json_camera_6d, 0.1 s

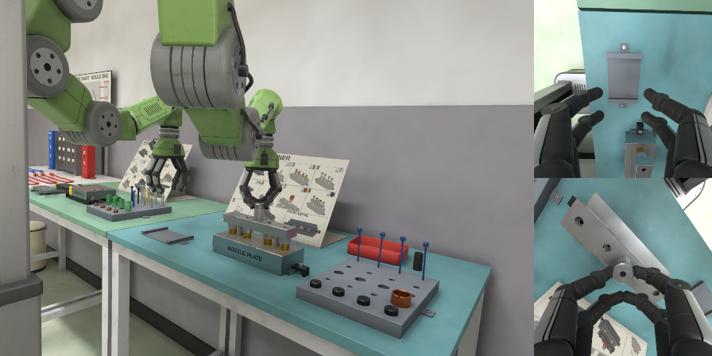R -22 66 929, -6 99 12, -99 -4 -13, 21, tips 18 -18 146, 18 19 146, -18 5 141, -18 -5 141. L -301 29 1054, -6 99 12, 63 -5 78, 54, tips 18 35 147, 18 -35 147, -18 -35 147, -18 35 146. Base. Camera 299, 6 -99 -12
{"right": {"position": [-0.022, 0.066, 0.929], "rotation": [0.124, 0.128, -0.984, -0.991, -0.044, -0.130], "gripper": 0.021, "thumb": [0.018, -0.018, 0.146], "index": [0.018, 0.019, 0.146], "middle": [-0.018, 0.005, 0.141], "ring": [-0.018, -0.005, 0.141]}, "left": {"position": [-0.301, 0.029, 1.054], "rotation": [-0.778, -0.121, 0.617, 0.626, -0.054, 0.778], "gripper": 0.054, "thumb": [0.018, 0.035, 0.147], "index": [0.018, -0.035, 0.147], "middle": [-0.018, -0.035, 0.147], "ring": [-0.018, 0.035, 0.146]}, "base": [0.000, 0.000, 0.000]}

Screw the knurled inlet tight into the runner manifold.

{"right": {"position": [-0.013, 0.068, 0.928], "rotation": [-0.358, 0.091, -0.929, -0.932, -0.098, 0.349], "gripper": 0.006, "thumb": [0.018, 0.011, 0.131], "index": [0.018, -0.022, 0.122], "middle": [-0.018, -0.019, 0.126], "ring": [-0.018, 0.020, 0.125]}, "left": {"position": [-0.301, 0.029, 1.054], "rotation": [-0.778, -0.121, 0.617, 0.626, -0.054, 0.778], "gripper": 0.055, "thumb": [0.018, 0.034, 0.147], "index": [0.018, -0.035, 0.147], "middle": [-0.018, -0.035, 0.147], "ring": [-0.018, 0.034, 0.146]}, "base": [0.000, 0.000, 0.000]}
